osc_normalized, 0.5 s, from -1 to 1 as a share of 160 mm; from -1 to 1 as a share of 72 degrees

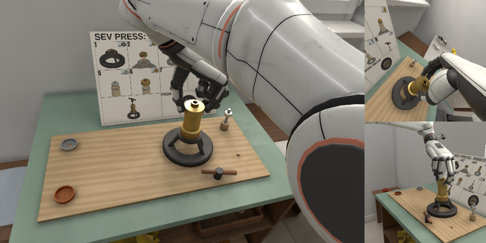R 761 -135 181, -1 0 -100, -19 -98 0, 51, tips 21 28 177, 34 100 178, 9 100 178, -15 61 79, -31 59 72. Camera 343 163 559, 64 -40 -65, -46 -88 10

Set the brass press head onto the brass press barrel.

[0.002, 0.001, -0.001, 0.000, 0.000, 0.000, 0.13, -0.018, -0.128, 0.013, 0.011, 0.090, 0.007, -0.001, 0.092, 0.014, 0.001, -0.005, 0.007, -0.002, -0.003, 0.006]
